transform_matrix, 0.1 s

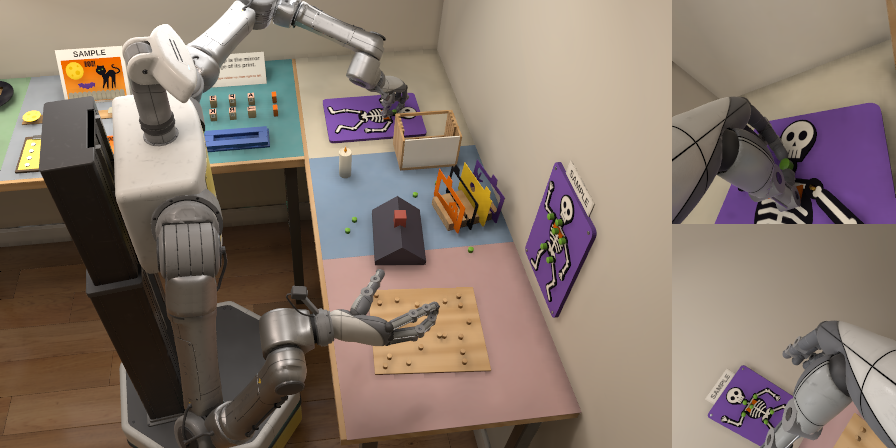R 434 -404 295, 84 54 3, 54 -84 0, 104, tips 9 -10 133, 25 112 135, 7 113 135, -11 113 131. L 699 420 15, 6 3 -100, -89 -45 -7, 5, tips 17 -35 122, 19 -64 124, 7 -48 71, -11 -45 64. Base. Camera 148 -1020 1233, 16 64 -75, 97 -25 0
right matrix: -0.022 0.540 0.842 0.434 -0.013 -0.842 0.539 -0.404 1.000 0.001 0.026 0.295; gripper: 0.104; thumb: 0.009 -0.010 0.133; index: 0.025 0.112 0.135; middle: 0.007 0.113 0.135; ring: -0.011 0.113 0.131
left matrix: 0.449 -0.891 0.063 0.699 -0.894 -0.448 0.032 0.420 0.000 -0.070 -0.998 0.015; gripper: 0.005; thumb: 0.017 -0.035 0.122; index: 0.019 -0.064 0.124; middle: 0.007 -0.048 0.071; ring: -0.011 -0.045 0.064
base: 0.000 0.000 0.000

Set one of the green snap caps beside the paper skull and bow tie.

right matrix: -0.023 0.540 0.841 0.434 -0.013 -0.842 0.540 -0.403 1.000 0.001 0.027 0.295
left matrix: 0.449 -0.892 0.063 0.699 -0.894 -0.448 0.032 0.420 0.000 -0.070 -0.998 0.021; gripper: 0.014; thumb: 0.016 -0.027 0.122; index: 0.018 -0.074 0.124; middle: 0.007 -0.048 0.074; ring: -0.011 -0.044 0.066
